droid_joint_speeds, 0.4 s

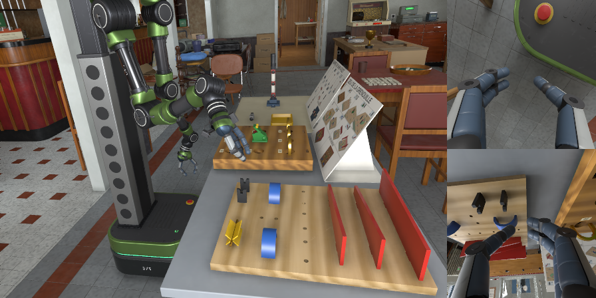R joints 27 11 108 155 78 72, 565 -488 874, 48 -1 -88, 4 100 1, 19, tips 0 -19 145, 12 17 146, -12 17 146. L joints 60 -8 38 -15 -60 -34, 126 280 381, 22 -11 -97, -93 -34 -17, 40, tips 0 29 146, 12 -28 147, -12 -28 147. Torso joints 560. Base. Camera 676 -1359 1284, -18 90 -40, 98 16 -7

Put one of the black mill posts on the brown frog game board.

[0.11, -0.02, -0.18, 0.04, -0.24, 0.01, 0.85, 0.000, 0.000, 0.000, 0.000, 0.000, 0.000, 0.000, 0.000, 0.000, 0.00, 0.00, 0.00, 0.00, 0.00, 0.00, 0.68, 0.000, 0.000, 0.000, 0.000, 0.000, 0.000, 0.000, 0.000, 0.000, 0.000, 0.000, 0.000, 0.000]
